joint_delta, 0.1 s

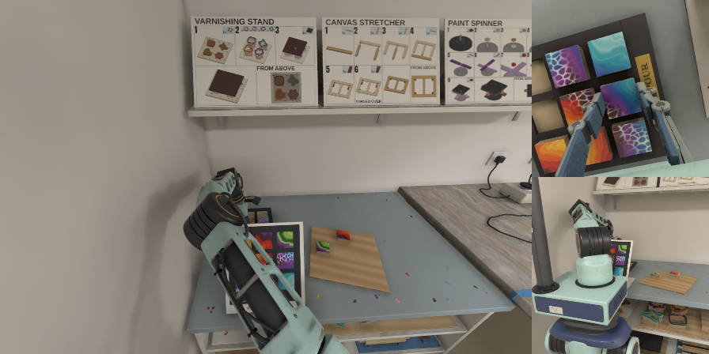R joints -39 71 -48 58 35 69 93, 648 140 921, -1 -23 -97, -100 2 1, 51. Torso joints 425. Base. Camera 9 127 1585, 85 -8 -52, -9 -100 0

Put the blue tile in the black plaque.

R498502498498498501503515 B500500500
